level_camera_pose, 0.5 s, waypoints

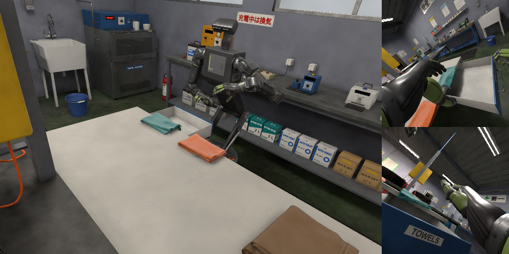R 104 728 1703, -72 35 -60, -27 -94 -22, 0, tips 64 96 80, 23 80 105, 4 84 111, -13 78 106, -32 69 91. L 236 533 1431, -44 88 20, 87 47 -15, 80, tips 15 1 124, 21 -93 125, 4 -94 125, -13 -95 122, -28 -96 107. Base. Camera 1549, 4 47 88, 100 -8 0
R526682676428535440473406478000t500500500i500500500m500500500r500500500l500500500 L559633608456588520587547485080t500500500i500500500m500500500r500500500l500500500 B500500500

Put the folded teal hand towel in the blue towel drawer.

R526682676428535440473406478094t456397545i498525519m500520513r501527516l504534512
